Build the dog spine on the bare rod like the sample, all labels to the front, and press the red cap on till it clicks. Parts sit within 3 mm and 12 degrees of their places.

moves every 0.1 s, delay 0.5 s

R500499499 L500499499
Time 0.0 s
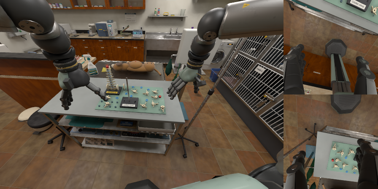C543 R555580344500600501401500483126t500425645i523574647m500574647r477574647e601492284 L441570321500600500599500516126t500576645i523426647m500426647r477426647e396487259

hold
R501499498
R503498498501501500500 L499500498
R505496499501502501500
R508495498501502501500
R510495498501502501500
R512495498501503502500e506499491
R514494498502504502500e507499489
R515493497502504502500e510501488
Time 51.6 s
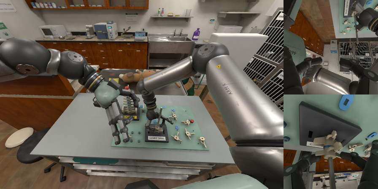C543 R524639323527585455590495544042t500469629i523600632m500528630r477598632e556528325 L494565300574564479527500596038t500529629i523399631m500473631r477399631e374520270

R503476508501506501500 L540499498503486514500
R506487517500512501500t500502500m500499501 L535500498502488512500
R511501531500521501500i500500501m500498500 L520500500501493507500
R516513542501530501500t500505499i500497503m500494499r500498502
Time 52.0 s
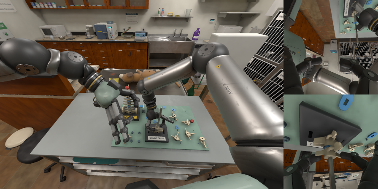C543 R523639323527585455590495544042t500469629i523602629m500529630r477603629e556528325 L494565300574564479527500596038t500529629i523399631m500473631r477399631e374520270

R525516545502537500500t500501500i500500501m500499500r500500499
R534513541502540500500
R542509538503540501500i500501499
R546507537503538501500i500501499r500504496
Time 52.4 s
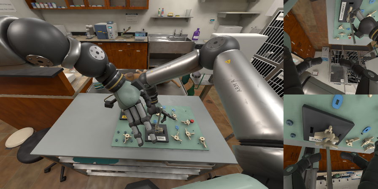C543 R524630327522586454593495535041t500469629i523602629m500528630r477603629e559524324 L508565300563578494509500600038t500529629i523399631m500473631r477399631e389508278

R547505538502536500500r500504496
R543504537502532500500r500504496
R539506534501528499500
R534509529501524499500
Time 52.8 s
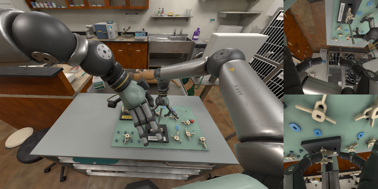C543 R535636346495587450598496483036t500472629i523602630m500526630r477600631e574533324 L510565300562579496507500600038t500529629i523399631m500473631r477399631e392506278

R521513518501515500500
R510515508501507500500r500504496
R502510501
hold
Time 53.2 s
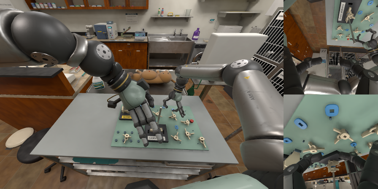C543 R554639363470588463575497434038t500471629i523601631m500527631r477599632e589541321 L510565300561579496507500600038t500529629i523399631m500473631r477399631e391507278

Rr500504496
hold
hold
hold
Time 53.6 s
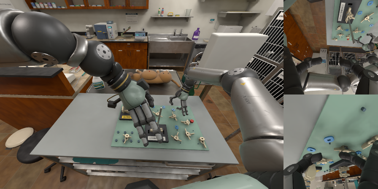C543 R565645372462588471556497417038t500471629i523601630m500527631r477599633e590548320 L510565300561579496507500600038t500529629i523399631m500473631r477399631e391507278

Rr500504496
R498498498
hold
R498499498
Rr500504496
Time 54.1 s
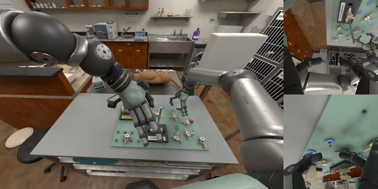C543 R565646372462588472556497417038t500471629i523601630m500527631r477598633e590549321 L510565300561579496507500600038t500529629i523399631m500473631r477399631e391507278

R499499498
R500503499
R501512499
R500519499r500504496
R500519499
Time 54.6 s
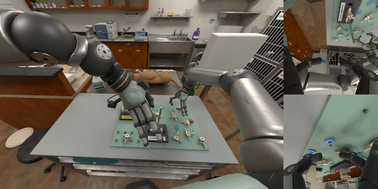C543 R565646372462588472556497417038t500471629i523601630m500527631r477598633e590549321 L510565300561579496507500600038t500529629i523399631m500473631r477399631e391507278

R499513499t500504500m500497500r500505496
R499505498t500505500m500495500
Rt500505500
Rt500504500m500495500r500503497
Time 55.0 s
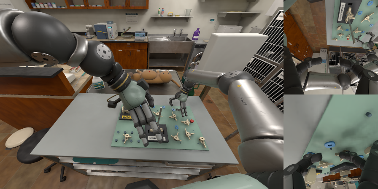C543 R565650373462588472556497417038t500471629i523601630m500527631r477598633e590551321 L510565300561579496507500600038t500529629i523399631m500473631r477399631e391507278

Rm500495500
Rt500502500m500495500
Rt500503500m500495500
Rt500503500m500495500
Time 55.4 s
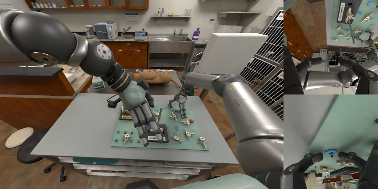C543 R565655373463588471556497417032t500474629i523603629m500524631r477600631e587555322 L510565300561579496507500600038t500529629i523399631m500473631r477399631e391507278

Rt500504499m500495500
Rt500501499i500499501m500497499
Rt500502498i500496503m500494497r500500499
Ri500493506m500494496r500497503
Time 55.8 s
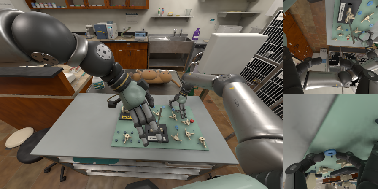C543 R565655373463588471556496417024t500477629i523603629m500518631r477599632e587555322 L510565300561579496507500600038t500529629i523399631m500473631r477399631e391507278

Rt500504498m500493496r500495504
Ri500494505r500496503
hold
Rt500505498i500494505r500497502
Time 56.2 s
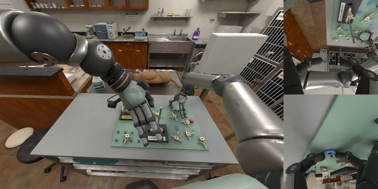C543 R565655373463588471556496417022t500478630i523603629m500517632r477599632e587555322 L510565300561579496507500600038t500529629i523399631m500473631r477399631e391507278

Rr500496502
R499493498
R499479497r500496503
R493464492501499502500t500504498i500494505m500494497r500494503
R484455481500497502500i500494505m500496498r500496502
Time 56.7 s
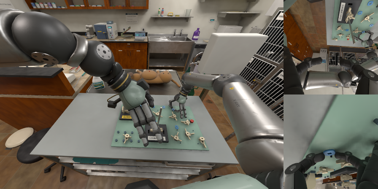C543 R565655373463588471556496417022t500477630i523602630m500517631r477593637e587555322 L510565300561579496507500600038t500529629i523399631m500473631r477399631e391507278

R476453471499495502500r500502499
R472455466498494502500i500498501r500504498
R469455464499493501500t500503499i500502499r500504498
R469455465500491499500m500495498r500503497
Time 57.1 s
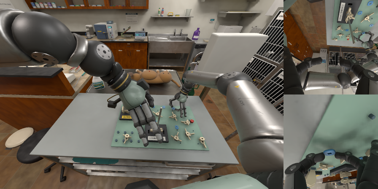C543 R565649372463588471556497417022t500477630i523597634m500517631r477589639e589552321 L510565300561579496507500600038t500529629i523399631m500473631r477399631e391507278

R470453466501489498500t500504499m500494498r500502498e499469492
R472452467502487497500t500504498i500502498m500494497r500500499e492462493
R473450468503485496500t500505498i500500499m500493497r500495503e487458492
R473450469504484496500r500494504e482457492 L499499498
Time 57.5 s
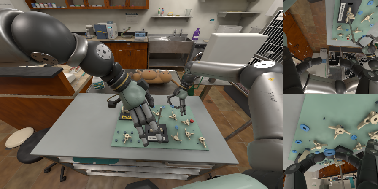C543 R556631363462587469561498421022t500478629i523593638m500517631r477589640e600539315 L510565300561579496507500600038t500529629i523399631m500473631r477399631e391507278

R473451467503482497500i500501499e477455490
R473453465501479499500r500495503e472456489
R474459465498477501500e466459489
R475467466495475502500e462466493
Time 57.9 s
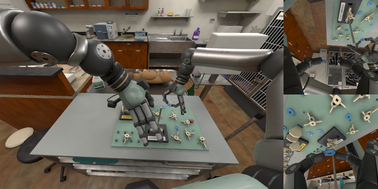C543 R542608347472590466575498434022t500478630i523592638m500517631r477590638e603526309 L510565300561579496507500600038t500529629i523399631m500473631r477399631e391507278

R480481472494479502500e467479499
R487500482495487501500
R494508490497493501500t500504498i500504497m500494497
R499505496t500503499i500505496m500495498r500503498
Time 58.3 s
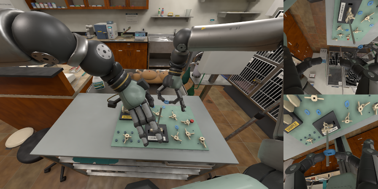C543 R531588333486592463591498458022t500478630i523588641m500517631r477584642e595506304 L510565300561579496507500600038t500529629i523399631m500473631r477399631e391506278

Ri500507495r500505497
R500499498500500500500r500506496
Ri500507495r500505497
hold
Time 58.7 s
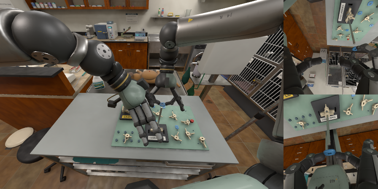C543 R523582323496589454599497485022t500478630i523588641m500517631r477583643e583497303 L510565300562579496507500600038t500529629i523399631m500473631r477399631e392507278

R500500500500502501500
R500501500500506501500
R501502500501509502500
R501503500501509502500
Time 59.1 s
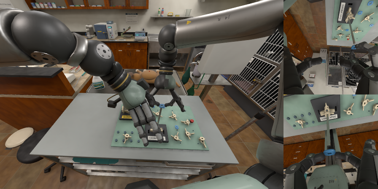C543 R523583322496588454599498486022t500477630i523590639m500517631r477587640e582497303 L510565300561579496507500600038t500529629i523399631m500473631r477399631e391507278

R501505499501507501500
R500506499
R499507499i500503497r500501499
R498508499
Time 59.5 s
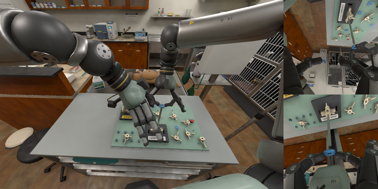C543 R523583323492588454598499480022t500477630i523592638m500517631r477589639e585499303 L510565300562579496507500600038t500529629i523399631m500473631r477399631e392506278

R499506498
hold
hold
hold
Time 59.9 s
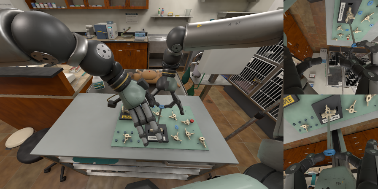C543 R523586323487589456596500472022t500477630i523592638m500517631r477589639e590503304 L510565300561579496507500600038t500529629i523399631m500473631r477399631e391507278

R500513499499500501500
R500528499497500501500
R500540499496500501500
R499546499496500501500
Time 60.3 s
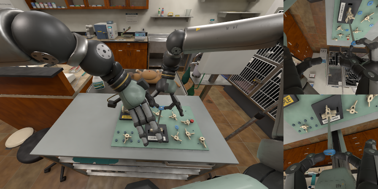C543 R523588323487589456596500472021t500478630i523591639m500517631r477590638e591504305 L510565300561579496507500600038t500529629i523399631m500473631r477399631e391506278

R500549499
R500550499e498534517
R500550499
R500547499
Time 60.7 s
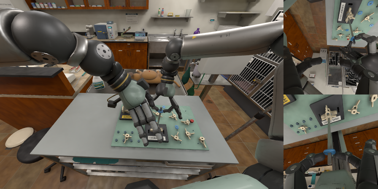C543 R523596323486587453596501472021t500478630i523591639m500517631r477590638e591508307 L510565300561579496507500600038t500529629i523399631m500473631r477399631e391507278

R500538499
R500530499t500502499i500504497m500496498
R500516499t500501499i500501499m500499499e497515505
Rt500499500i500501500m500501500
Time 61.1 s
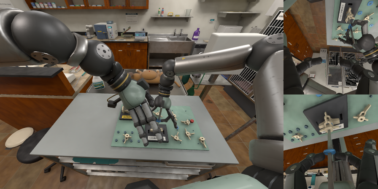C543 R523618323485585450596500472021t500478630i523591639m500517631r477590638e590521315 L510565300561579496507500600038t500529629i523399631m500473631r477399631e391506278

hold
Rt500498500m500502500
Rt500497500i500506496m500505500r500505497
Rt500494500i500508494m500508500r500508495
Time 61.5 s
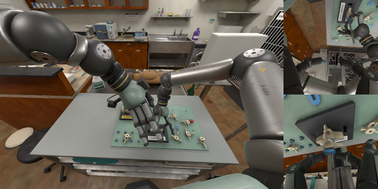C543 R523634323485586450596500472021t500478630i523591639m500517631r477590638e588531319 L510565300561579496507500600038t500529629i523399631m500473631r477399631e391506278

Rt500494500i500509493m500508500r500510493
Rt500496499i500507494r500507494
Rr500505496
Ri500503497
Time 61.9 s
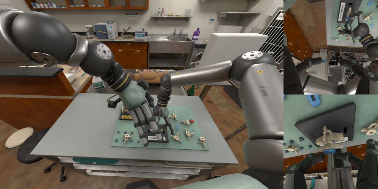C543 R523635323485586451596501472023t500477630i523591639m500518631r477590638e589533319 L510565300561579496507500600038t500529629i523399631m500473631r477399631e391507278

Ri500504497
hold
hold
Ri500501499
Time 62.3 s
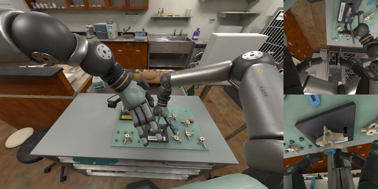C543 R523635323485586451596501472037t500472629i523600632m500526631r477600631e589533319 L510565300561579496507500600038t500529629i523399631m500473631r477399631e391507278

hold
hold
hold
hold
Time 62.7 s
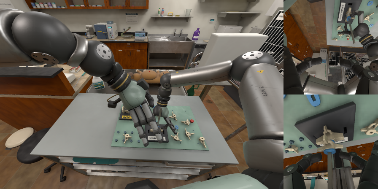C543 R523635323485586451596501472038t500471629i523602630m500527631r477603629e589533319 L510565300561579496507500600038t500529629i523399631m500473631r477399631e391507278

hold
R500500499
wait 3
R503489510 L486495507500494498500
R506478522501502500500 L470491516500488496500e472508479
R504475533504510499500 L456487522501483495500
R501480539507520498500t500499500m500501499 L452485524501481495500
R499490541511530496500t500496500m500505499 L460488521501484495500
R497500538513537493500t500492505m500508504 L473492515501489497500
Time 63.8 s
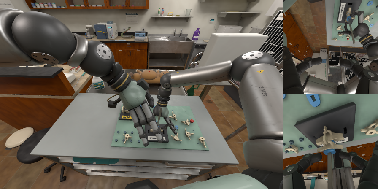C543 R523635323485586451596501472038t500471629i523603629m500527631r477602629e589533319 L509565300562579496506500600038t500529629i523399631m500473631r477399631e391507278

R495505536512540491500t500492506m500509506 L487495508500494499500
R493506535511541489500m500507506e496503503
R487505534511542487500m500503503e478499510 L500500499500499500500
R481503533509540485500e461497516
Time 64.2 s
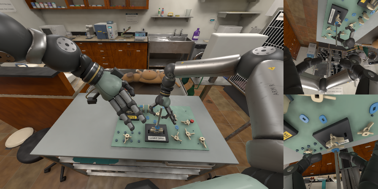C543 R525625340477590462588502452038t500471629i523603629m500527631r477602629e592529317 L491559312567573513481500598038t500529629i523399631m500473631r477399631e377511267

R478502529506535485500
R478503523504528487500
R485509514502519491500t500499500
R494515506501509496500
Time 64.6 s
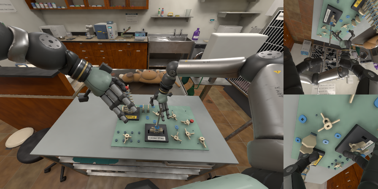C543 R522628357478597493544504410056t500463634i523603629m500537636r477602629e595532316 L486558315567572518473500596038t500529629i523399631m500473631r477399631e371514261

R500511502501503499500
hold
hold
hold
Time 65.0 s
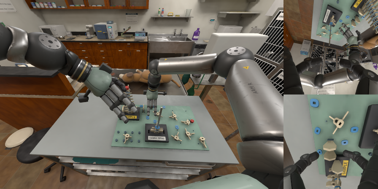C543 R514630369498600506499506400057t500462635i523603629m500537637r477602629e576531323 L486558315567572519473500596038t500529629i523399631m500473631r477399631e372514261

R498508498
R498518498
R499521498
R500517499t500502498m500498498
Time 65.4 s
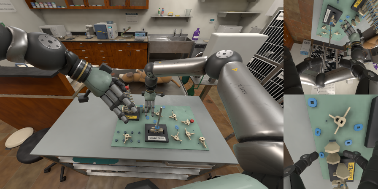C543 R513634370500600507494507400058t500461635i523603629m500537637r477602629e570534325 L486558315567572519473500596038t500529629i523399631m500473631r477399631e372514261

R501510499t500506494m500495494
Rt500509494m500491494
Rt500511495m500490496
Rm500489498
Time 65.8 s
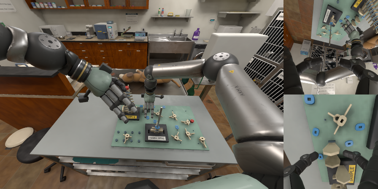C543 R513639370500600507494507400058t500461635i523603629m500537637r477602629e570536326 L486558315567572519473500596038t500529629i523399631m500473631r477399631e372514261

Rt500501502m500499499 L501499499
Rt500495504i500498501m500495497r500499501
Rt500498504i500494505m500492496r500496503
Rt500502502i500494505m500490496r500493506
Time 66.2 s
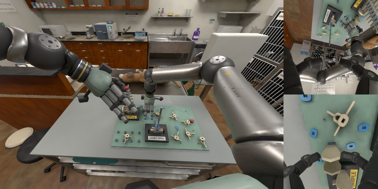C543 R512642370500600507494507400045t500467631i523603629m500530632r477602629e569539326 L486558315567572519473500596038t500529629i523399631m500473631r477399631e372514261

Rt500505500i500494505m500493498r500493506
Rt500508495i500494505m500493499r500494505
Rt500508494i500493505r500494505
Ri500493504r500494504
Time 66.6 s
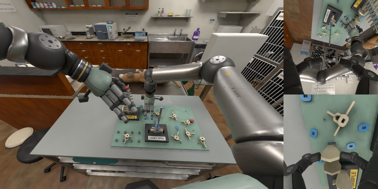C543 R513642370500600507494507400043t500467632i523601630m500528630r477602630e569539326 L486558315567572519473500596038t500529629i523399631m500473631r477399631e372514261

Rt500505496i500493504m500491497r500495503
Rt500504498i500493504r500497502
R500491499i500493504r500495503
R500477499i500493504r500495503
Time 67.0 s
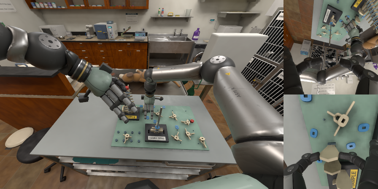C543 R513642370500600507494507400041t500467633i523595635m500525630r477596635e569539326 L486558315567572519473500596038t500529629i523399631m500473631r477399631e372514261

R498463493i500493503r500496502
R494454483500500501500t500505498r500497501e506473493
R490450474500500503500r500497501e510471491
R487450466500501504500i500499501r500496502e511469488
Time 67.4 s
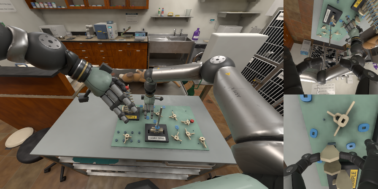C543 R513642370500600507494507400040t500468630i523586641m500526631r477589640e569539326 L486558315567572519473500596038t500529629i523399631m500473631r477399631e372514261

R487454457500501504500r500495502e511468486
R490461450499501503500e512472486
R494472444499501502500e512472484
R499485437499500502500e513479485
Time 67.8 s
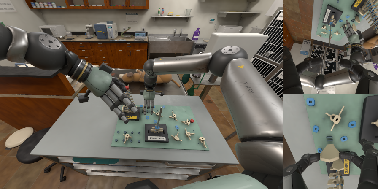C543 R511625365499600508494508400040t500468630i523578644m500526631r477584643e571531324 L486558315567572519473500596038t500529629i523399631m500473631r477399631e372514261

R505499437e512493492
R508510443499499499500e506500498
R509520458499499498500
R508530479499499496500
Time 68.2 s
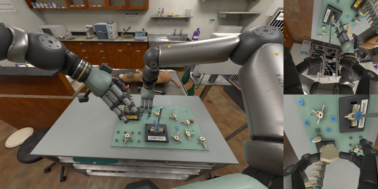C543 R505607347493599508492508401040t500468630i523578645m500526631r477578645e578517318 L486558315567572519473500596038t500529629i523399631m500473631r477399631e372514261

R506538499499499496500
R505543512499499496500
R505541514499499496500e486523514
R504534509e488518510
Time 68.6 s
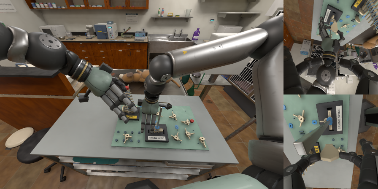C543 R506607322493599508493508401040t500468630i523578645m500526631r477578645e582511314 L486558315567572519473500596038t500529629i523399631m500473631r477399631e372514262

R502521503
R501508499
hold
R500499499
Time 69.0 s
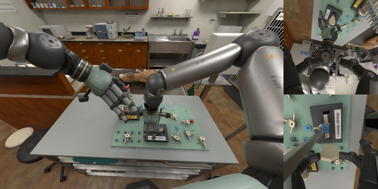C543 R509625322499600507494507400040t500468630i523578645m500526631r477578645e578519319 L486558315567572519473500596038t500529629i523399631m500473631r477399631e372514262

hold
R501500500499500500500
R501500500495500501500
R502502500493501502500
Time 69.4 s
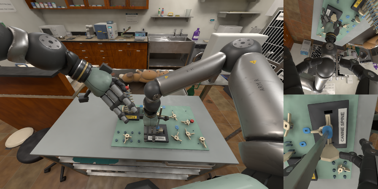C543 R510633324500600507495507400040t500468630i523578645m500526631r477578645e575525322 L486558315567572519473500596038t500529629i523399631m500473631r477399631e372514261

R502504501492501502500
R502506501493500501500
R501507502
R501508502
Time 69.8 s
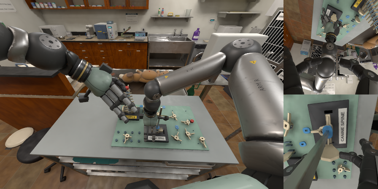C543 R510633324500600505495505400040t500468630i523578645m500526631r477578645e575525322 L486558315567572519473500596038t500529629i523399631m500473631r477399631e372514261

R501509501
R501507501
hold
hold
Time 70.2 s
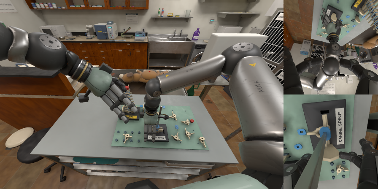C543 R510635324499600496494496400040t500468630i523578645m500526631r477578645e577528323 L486558315567572519473500596038t500529629i523399631m500473631r477399631e372514262

hold
R501503500
R501505500t500503498m500494498
Rt500501500m500498500
